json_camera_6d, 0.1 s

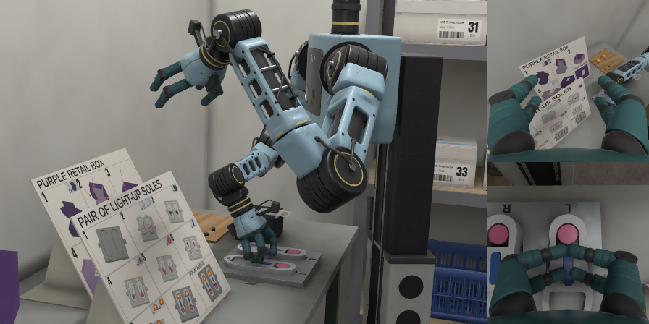R 62 239 1685, 47 88 3, -29 18 -94, 0, tips 19 -7 109, 19 7 108, -19 10 109, -19 -10 109. L -122 -134 1378, -50 42 76, 81 -9 58, 85, tips 19 51 131, 19 -51 131, -19 -51 131, -19 51 131. Base. Camera 592, 3 -98 -19
{"right": {"position": [0.062, 0.239, 1.685], "rotation": [0.835, -0.430, -0.344, -0.293, 0.181, -0.939], "gripper": 0.000, "thumb": [0.019, -0.007, 0.109], "index": [0.019, 0.007, 0.108], "middle": [-0.019, 0.010, 0.109], "ring": [-0.019, -0.010, 0.109]}, "left": {"position": [-0.122, -0.134, 1.378], "rotation": [-0.312, -0.903, 0.294, 0.810, -0.091, 0.580], "gripper": 0.085, "thumb": [0.019, 0.051, 0.131], "index": [0.019, -0.051, 0.131], "middle": [-0.019, -0.051, 0.131], "ring": [-0.019, 0.051, 0.131]}, "base": [0.000, 0.000, 0.000]}

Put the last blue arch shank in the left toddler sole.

{"right": {"position": [0.062, 0.240, 1.685], "rotation": [0.834, -0.430, -0.344, -0.294, 0.181, -0.939], "gripper": 0.001, "thumb": [0.019, -0.010, 0.109], "index": [0.019, 0.010, 0.108], "middle": [-0.019, 0.010, 0.108], "ring": [-0.019, -0.010, 0.108]}, "left": {"position": [-0.122, -0.134, 1.378], "rotation": [-0.312, -0.903, 0.295, 0.810, -0.091, 0.580], "gripper": 0.086, "thumb": [0.019, 0.051, 0.131], "index": [0.019, -0.051, 0.131], "middle": [-0.019, -0.052, 0.131], "ring": [-0.019, 0.051, 0.131]}, "base": [0.000, 0.000, 0.000]}
